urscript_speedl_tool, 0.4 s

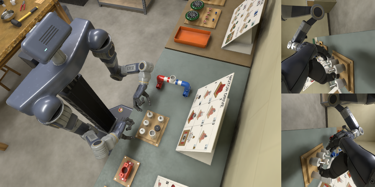R -210 968 308, 66 74 10, -11 -4 99, 63, tips 15 8 124, 24 85 126, 6 86 125, -10 40 66, -22 39 60. L -139 986 456, 36 65 -67, 88 0 47, 48, tips 15 -16 124, 24 -78 125, 6 -78 125, -10 -40 66, -21 -39 59. Base. Camera 1072, -14 87 48, 99 16 0

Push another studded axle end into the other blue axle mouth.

speedl(in_tool([0.020, -0.009, 0.017, -0.13, -0.25, -0.26]), a=5) # right
rq_move(88) # right
set_thumb([0.000, 0.000, 0.000]) # right
set_index([0.000, 0.000, 0.000]) # right
set_middle([0.000, 0.000, 0.000]) # right
set_ring([0.000, 0.000, 0.000]) # right
set_little([0.000, 0.000, 0.000]) # right
speedl(in_tool([0.000, 0.000, 0.000, 0.00, 0.00, 0.00]), a=5) # left
rq_move(129) # left
set_thumb([0.000, 0.000, 0.000]) # left
set_index([0.000, 0.000, 0.000]) # left
set_middle([0.000, 0.000, 0.000]) # left
set_ring([0.000, 0.000, 0.000]) # left
set_little([0.000, 0.000, 0.000]) # left
set_base([0.000, 0.000, 0.000])
